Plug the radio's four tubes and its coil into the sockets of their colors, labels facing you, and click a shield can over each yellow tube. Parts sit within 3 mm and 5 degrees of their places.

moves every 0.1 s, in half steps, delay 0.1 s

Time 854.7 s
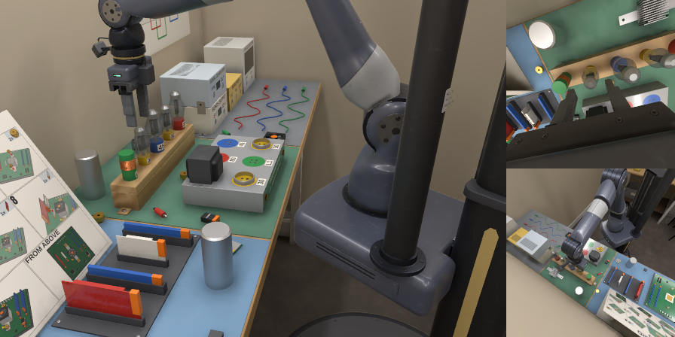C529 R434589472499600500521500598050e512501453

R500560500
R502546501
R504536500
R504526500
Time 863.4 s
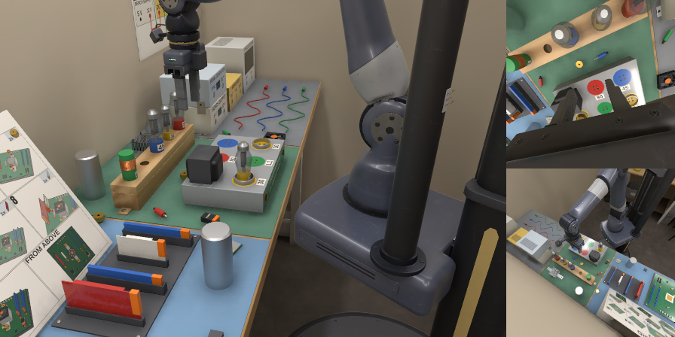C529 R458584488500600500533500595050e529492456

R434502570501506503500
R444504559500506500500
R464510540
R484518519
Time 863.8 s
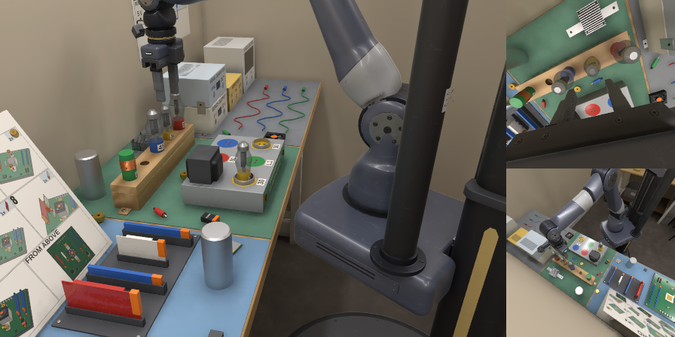C529 R443585503500600500537500593050e515502466

R497512505
R502502501
hold
hold
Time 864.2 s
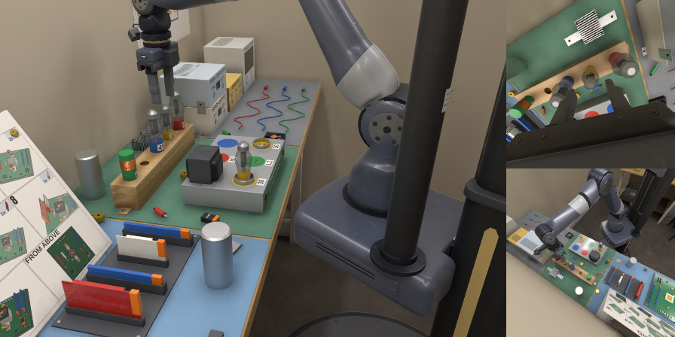C529 R441588506500600500537500593050e512505468

hold
hold
R504498497
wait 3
R502510501502502501500
R502522501
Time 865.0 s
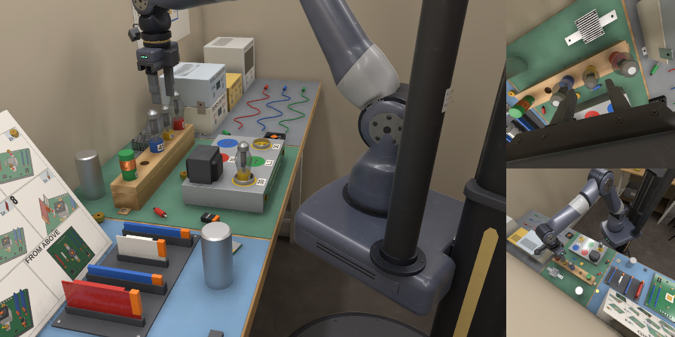C529 R441588506500600500537500593050e513504468

R503540499499502502500
R503554499
R504554500500500500500
R502542501
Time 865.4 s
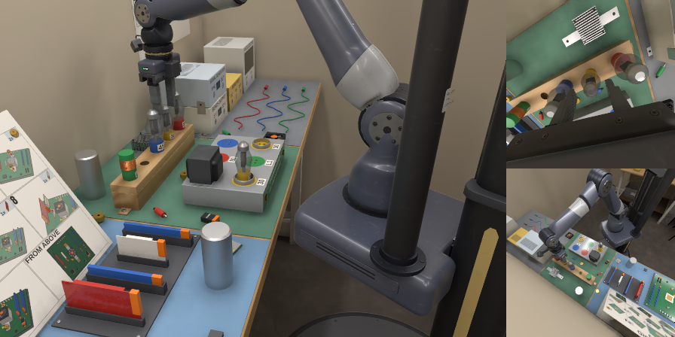C529 R441596506499600500538500592050e511506469

R503532499
R503522499
R503510499
hold
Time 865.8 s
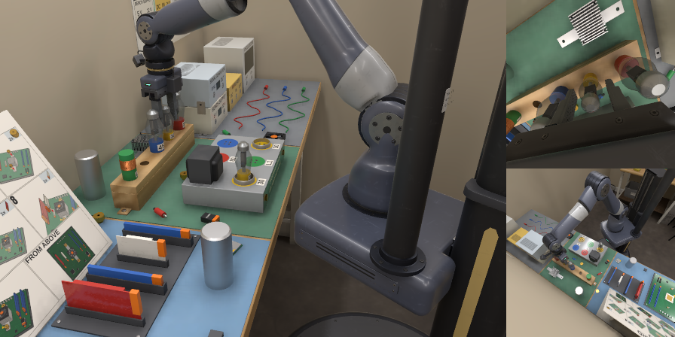C529 R441604506500600500538500592050e509508470

hold
R502498501500500500460
R502498501500500500460
R503498499500500500460
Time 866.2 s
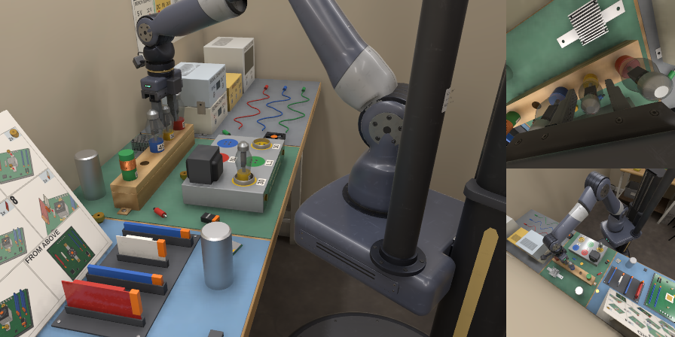C529 R441604506500600500538500592046e508508470

R503498499500500500462
hold
hold
R503484499
R503468499
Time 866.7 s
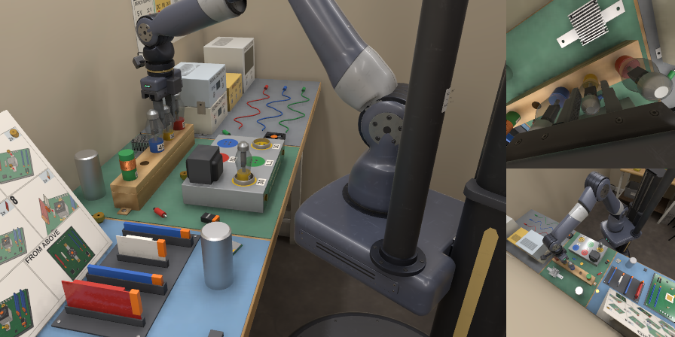C529 R441604506500600500538500592036e508508470

R504444500
R512430499
R534444495500498500500
R558470492500496500500
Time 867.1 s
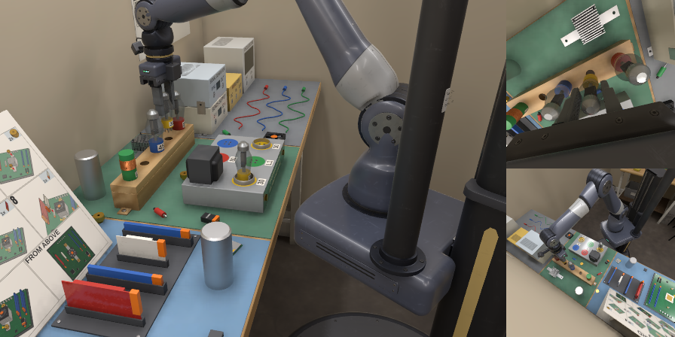C529 R442594506500600500538500592036e512505468

R580490490500494500500
R596502489500492500500
R600508486500492500500
R602508486500492500500
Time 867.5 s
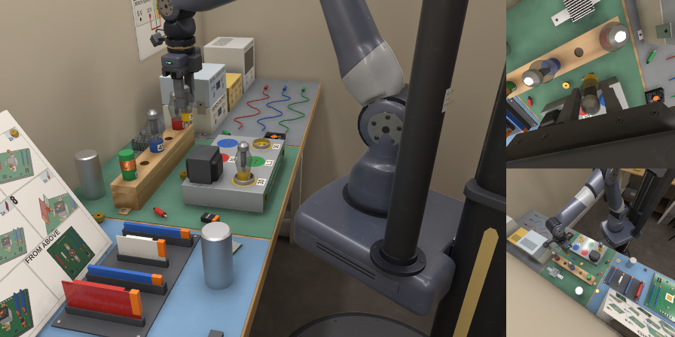C529 R458591504499600500534500594035e524496464

R600508485500492500500
R602508486501492498500
R600508486499492497500
R597508487498492499500
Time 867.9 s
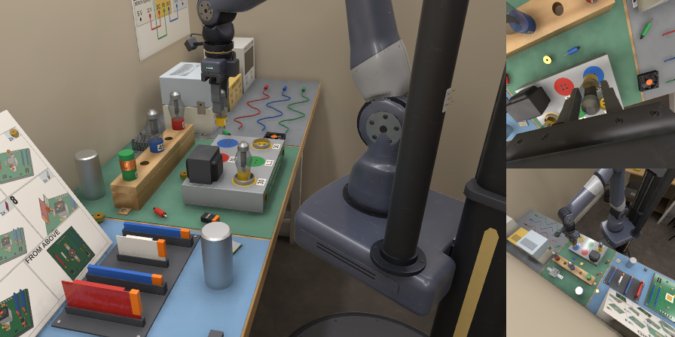C529 R479593500499600501528500596035e538489458

R590508488500494500500
R580510490501494498500
R553516494501496498500
R524520497
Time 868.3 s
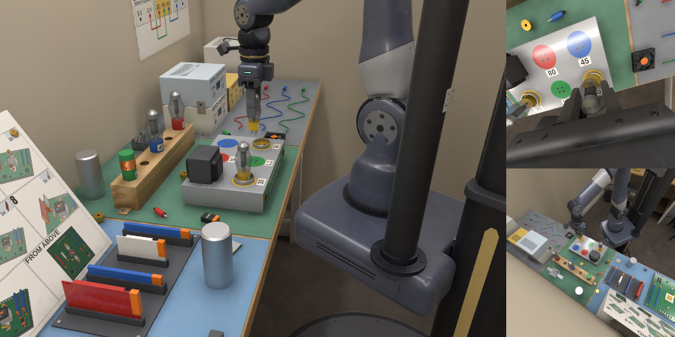C529 R499595498499600500523500597035e550486453

R510514498
hold
hold
hold
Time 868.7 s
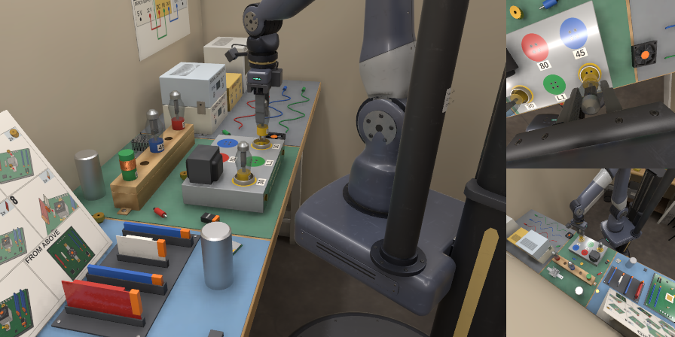C529 R502598497500600500523500597035e550486453

hold
R500500500
R497500501
hold
hold
R502500501
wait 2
R500508500
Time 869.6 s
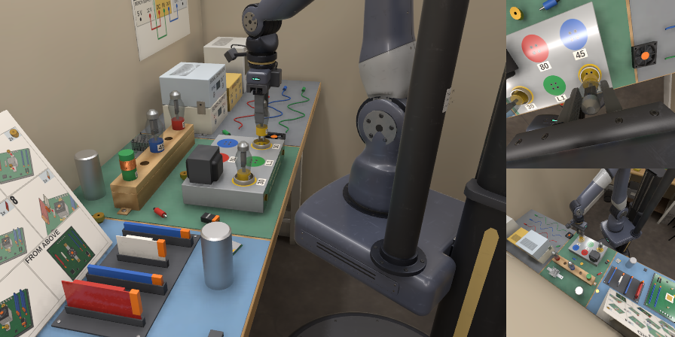C529 R502598497500600500523500597035e550486453

R498516499
R500518500
R501518498
R501518498
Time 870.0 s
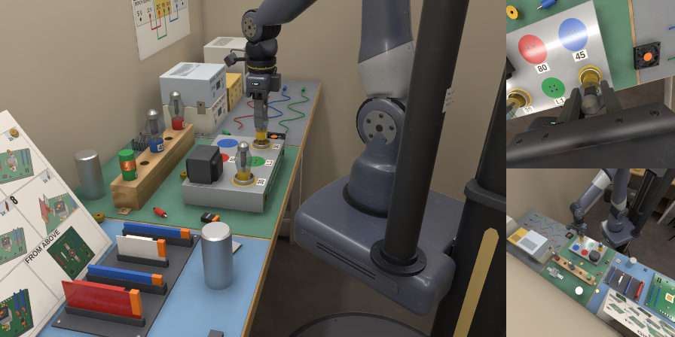C529 R501601497500600500523500597035e548486454

R500518500
R502520501
R502524501
R502524501500500500500
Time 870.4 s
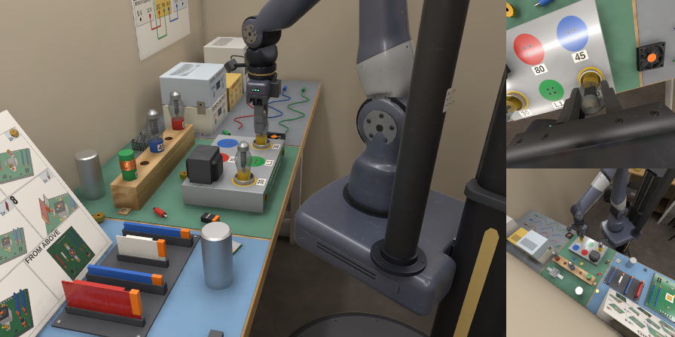C529 R501605497499600500522500598036e546487456

R502526501
hold
R502520501
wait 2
R502514501
R502508501
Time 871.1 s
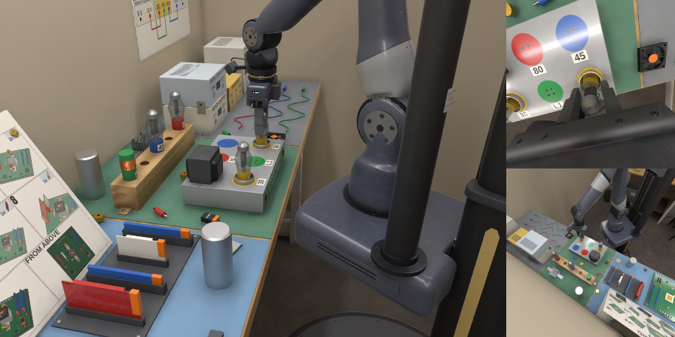C529 R501606497499600500522500598036e545487457

R502502501
R502498501
R502496501
hold
hold
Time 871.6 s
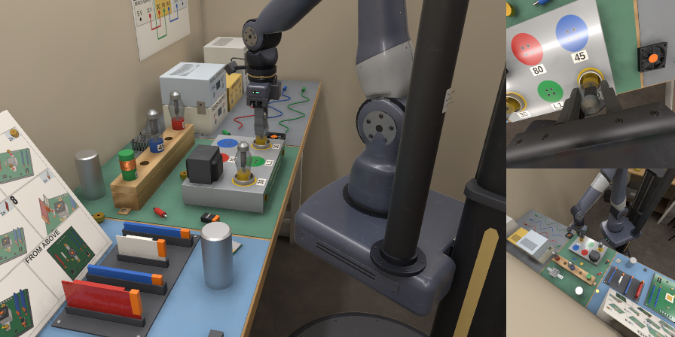C529 R501606497499600500522500598035e546487457

R502496501500500500515
hold
hold
hold
hold
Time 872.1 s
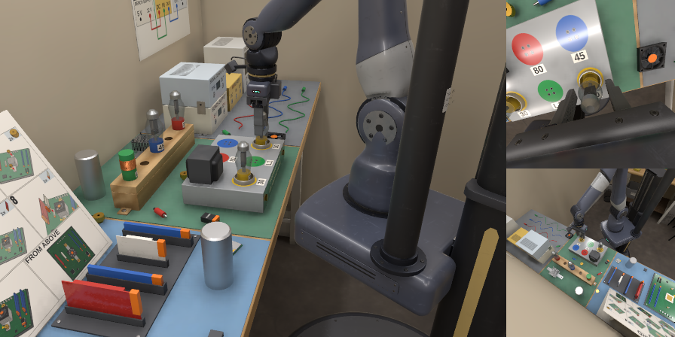C529 R501605497499600500522500598050e546487457

hold
R502484501
R502462501
R503434499
R498412499500502500505
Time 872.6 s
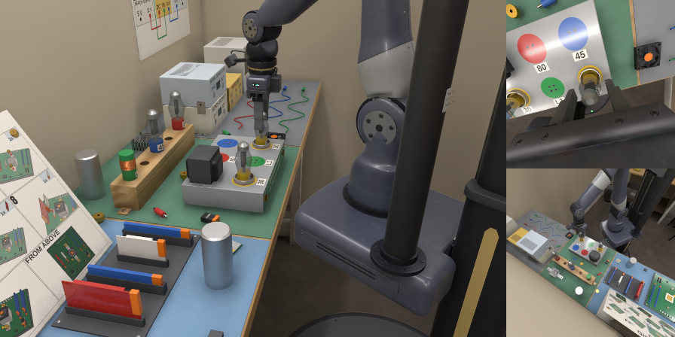C529 R502600497499600500522500598050e548486455

R479420496500504500500
R456440493498506499500
R426466491498510499500
R404486489500514500500
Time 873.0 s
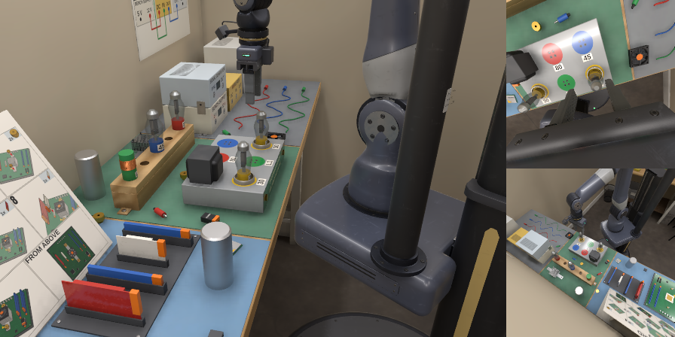C529 R495584496500600500526500597050e553485449

R394496488500516500500
R392496487499516502500
R393496485499516502500
R393494485499516502500
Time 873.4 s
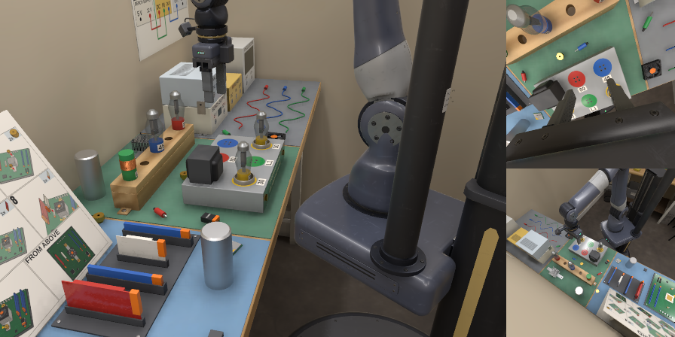C529 R471583493500600500537500593055e540488455

R395494486499516502500
R396494487499516502500
R403496488500516500500
R413498489500514500500
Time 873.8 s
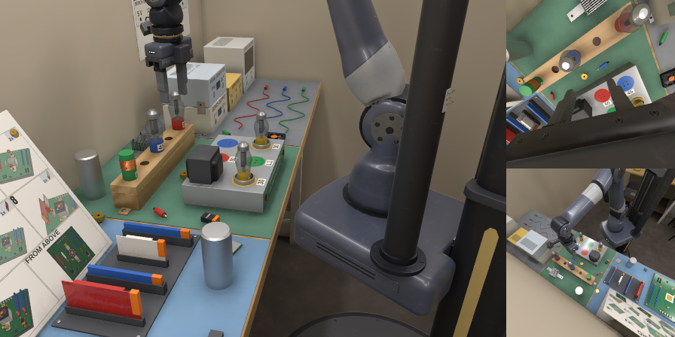C529 R448581490500600500548500588055e524495458

R445508494499508502500
R472516497
R494512499
hold
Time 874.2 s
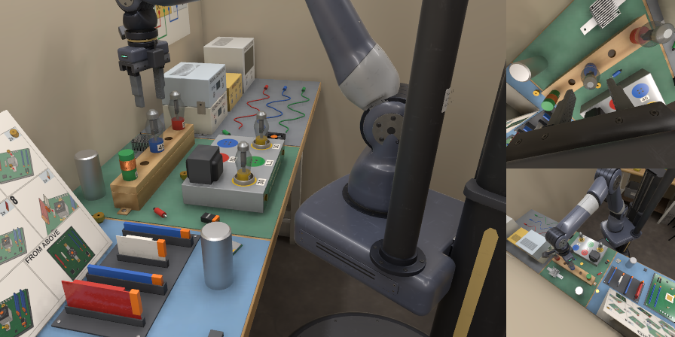C529 R437584489500600500553500585055e513501460

hold
R502498501
hold
R503502499
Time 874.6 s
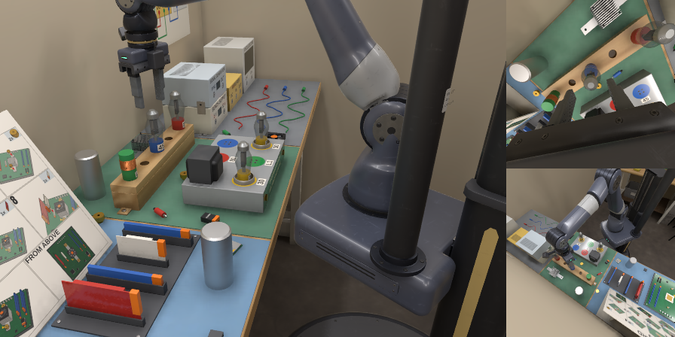C529 R437584489500600500553500585055e513502460

R504510500500502500500
R504522500
R502544501
R502558501
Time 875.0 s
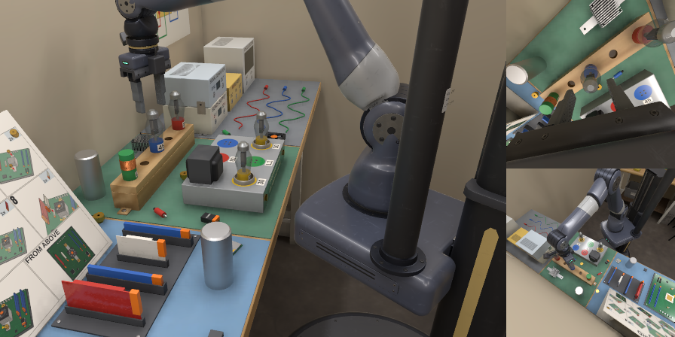C529 R437588489500600500553500585055e512502460

R502556501
R503546499
R503534499502500501500
R503526499
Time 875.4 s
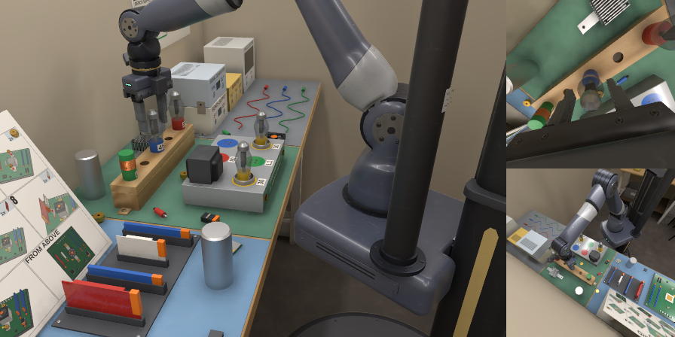C529 R437600489500600500553500585055e509505462

hold
R502502501
hold
R502498501500500500460
R502496501500500500460
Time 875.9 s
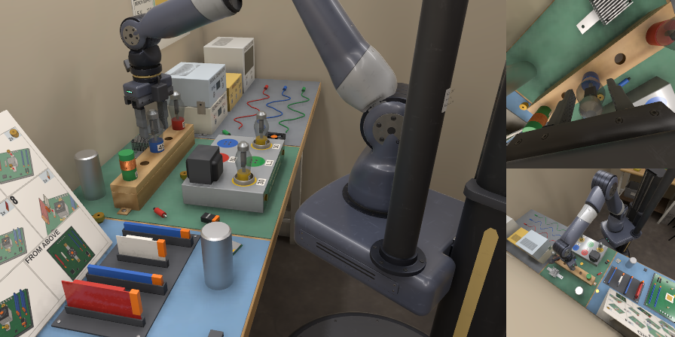C529 R437602489500600500553500585055e508506462

R503498499500500500460
R503498499500500500460
R503498499500500500490
R502498501499500502490
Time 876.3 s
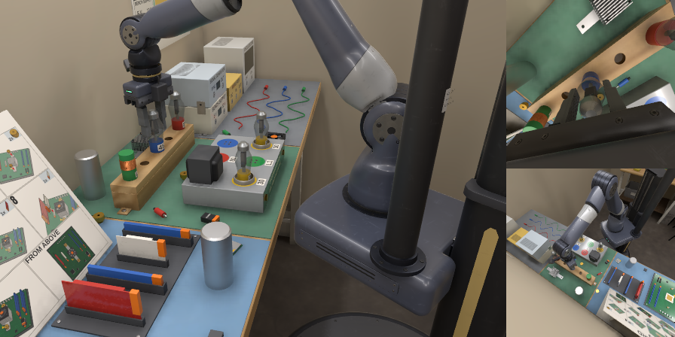C529 R437602489500600500553499585042e508506462

R502498501499500502490
hold
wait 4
R504498500
hold
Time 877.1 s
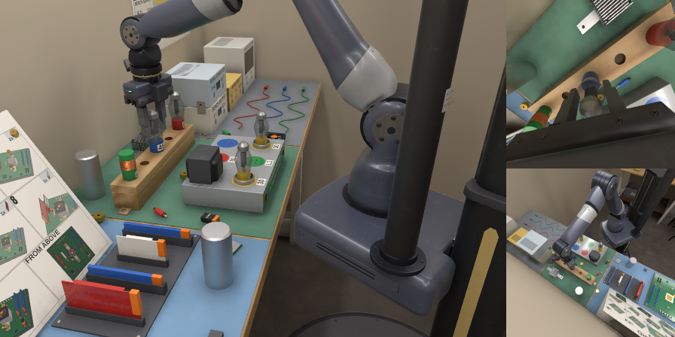C529 R437602489500600500553500585042e508506462

hold
hold
R503482499
R504462500
R506440501
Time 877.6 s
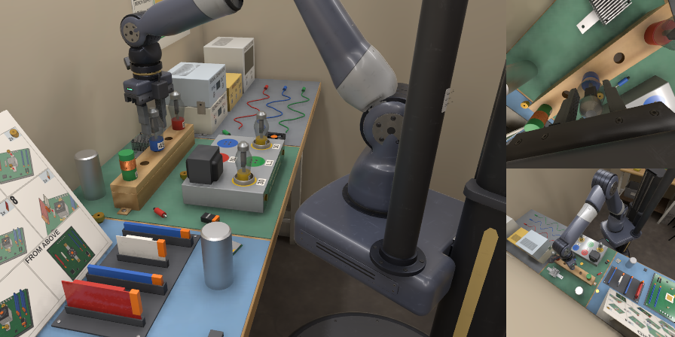C529 R437600489500600500553500585042e509505462

R516430504
R542448511500492500500
R567478519500484500500
R588498526500480500500
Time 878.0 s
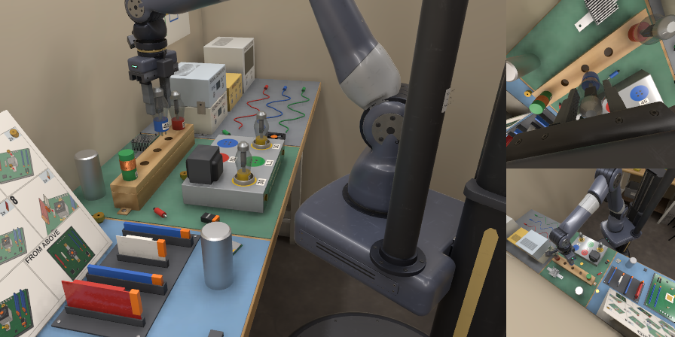C529 R443589490499600500550500587042e515500460

R599508527501478498500
R602514529501476498500
R602514529500476500500
R598514528500478500500
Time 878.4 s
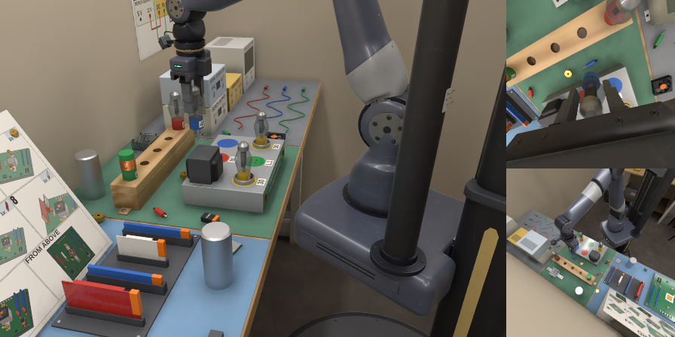C529 R464591496499600500534500594042e528493460

R586514525501480498500
R560518515501486498500
R528522508
R510514503
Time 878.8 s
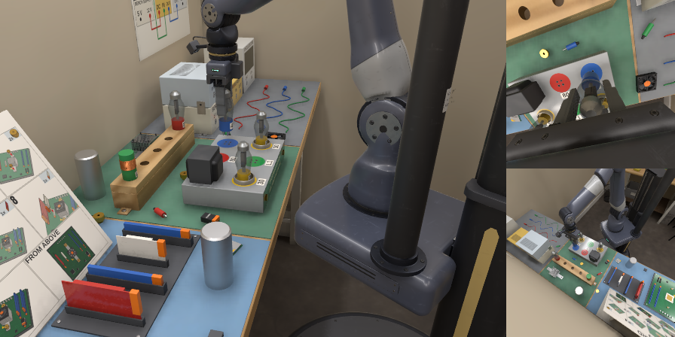C529 R480595501499600500522500598042e537490459

hold
hold
hold
R498508499
R496516498
